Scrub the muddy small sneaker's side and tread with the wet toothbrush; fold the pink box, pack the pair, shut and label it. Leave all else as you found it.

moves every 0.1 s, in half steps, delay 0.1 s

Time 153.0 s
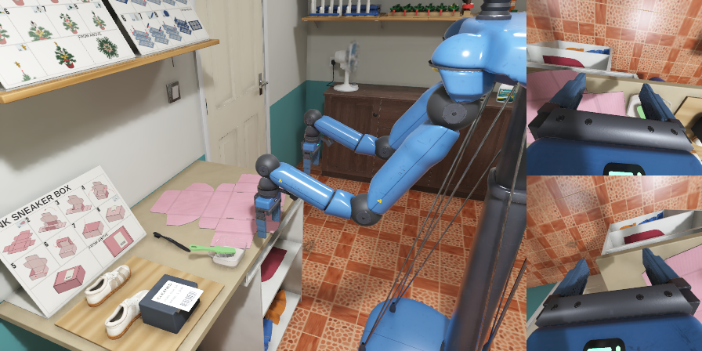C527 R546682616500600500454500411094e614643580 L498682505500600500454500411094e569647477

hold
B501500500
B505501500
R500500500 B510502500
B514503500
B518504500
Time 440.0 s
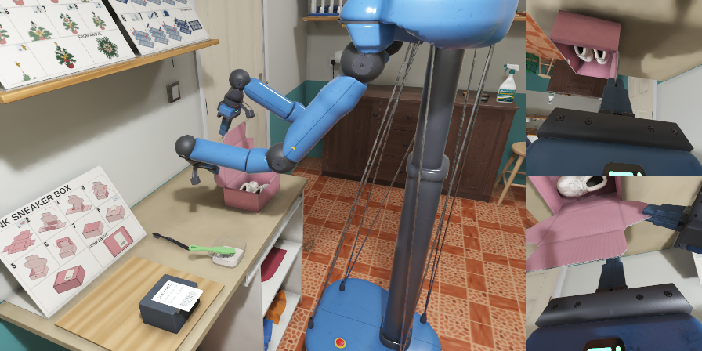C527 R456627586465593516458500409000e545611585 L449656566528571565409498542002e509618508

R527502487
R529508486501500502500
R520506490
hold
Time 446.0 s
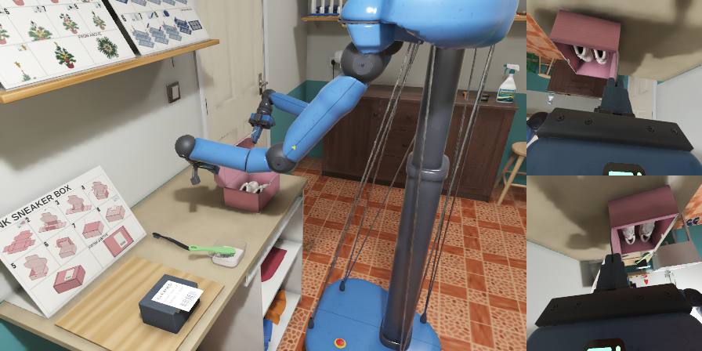C527 R482656636465571439587501451002e566620624 L449656567528571565408499540002e509618508

R518500486500542500500 L522500495502456499500
R523500482500554500500 L529500497502444499500
R522502475499562498500 L534500499499438498500
R521502472497566499500 L536500502499434498500
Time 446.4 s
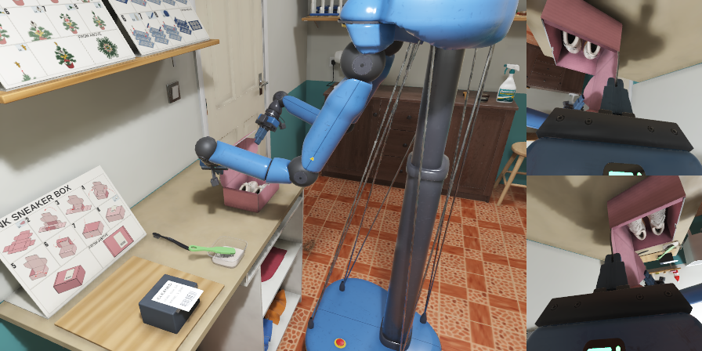C527 R486656633446570454566502424002e578628614 L453656566502570571400499503002e525628504

R517502467498570501500 L534502509500432500500
R511502465500572500500 L534504514502430499500
R509504464499570503500 L536504518503430501500
R507506465499570503500 L533504521503432501500
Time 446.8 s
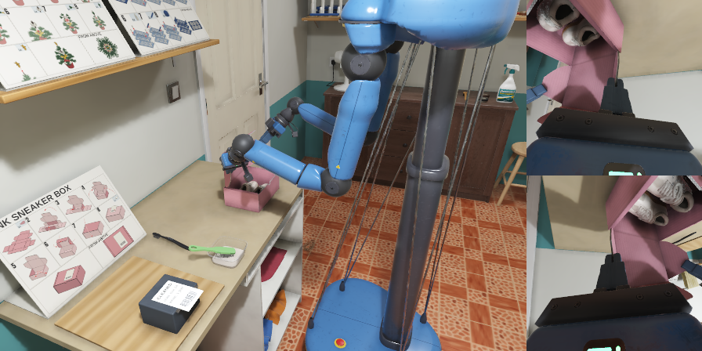C527 R489656626429570490516502401002e597635598 L461656567464570562413499451002e550635499

R501506465499566503500 L529504523504434500500
R498506468498560505500 L523504525505440502500
R495506474499552507500 L520506522506450504500
R497508477499542509500 L516508517507460506500
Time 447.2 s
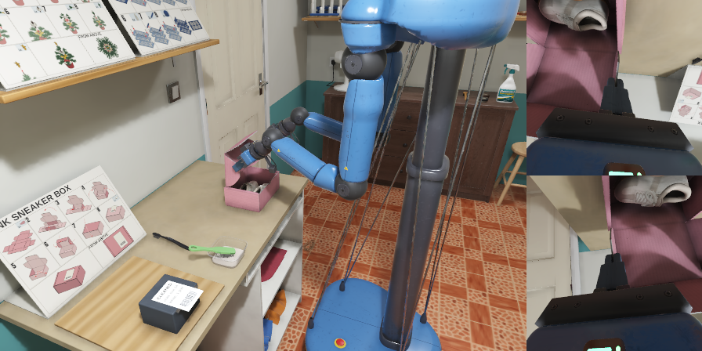C527 R490657618430566525467501406002e608636592 L467657572436566539448499415002e561636495

R503510481502528514500 L516510508509474511500
R512514486506516519500 L520514500511484515500
R521520487511508526500 L523520493515492524500
R523526488516502532500 L525526487517498530500
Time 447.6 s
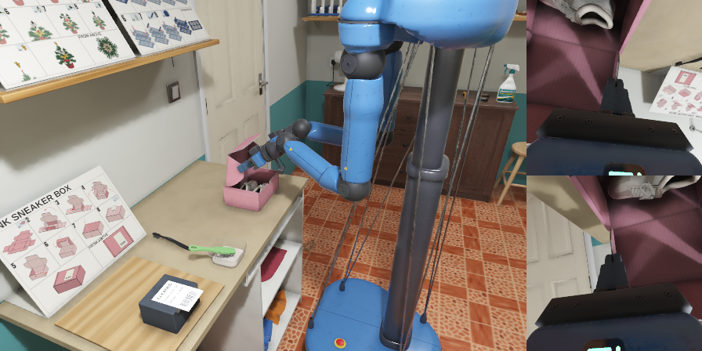C527 R491659615428555542449498414002e612636592 L471659573422555530465501406002e563636492

R524528490516500532500 L522530486516502532500
R521528493515498531500 L519530488515502531500
R519530494517498530500 L517532489515502531500
R516530496516498528500 L515532489512502529500
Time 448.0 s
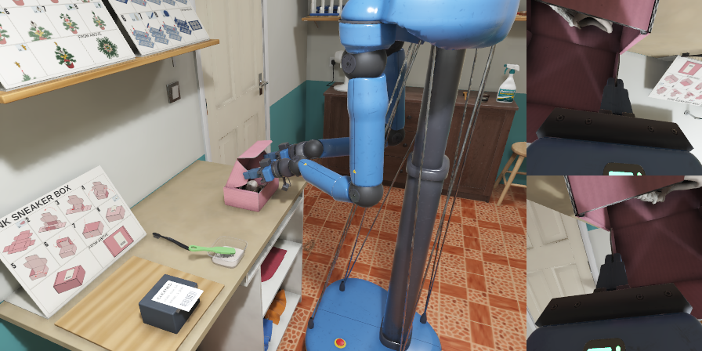C527 R496665613416530546451497413002e623634594 L476665571412530536463503407002e569635483

R513526495513498525500 L513530490511502526500
R507516497509498516500 L508520494508502514500
L503510497503502503500
hold
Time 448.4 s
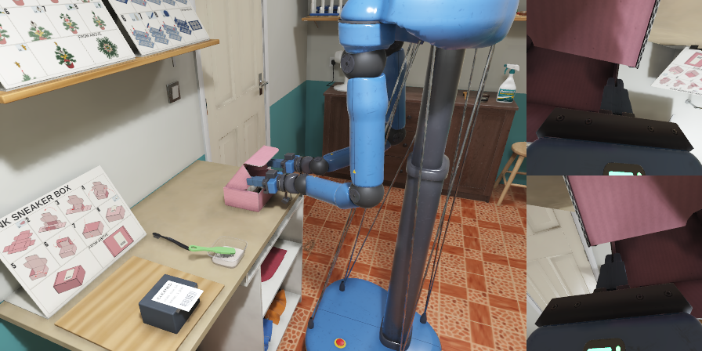C527 R498670612412512546453497412002e624634595 L478670569409512540460503408002e569635481

hold
hold
hold
L500504500499500498524
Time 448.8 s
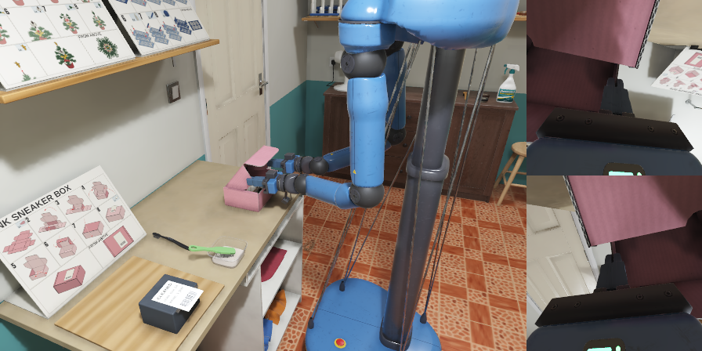C527 R498670612412512546453497412002e624634595 L478670569409512540460503408002e569635481

hold
hold
hold
hold
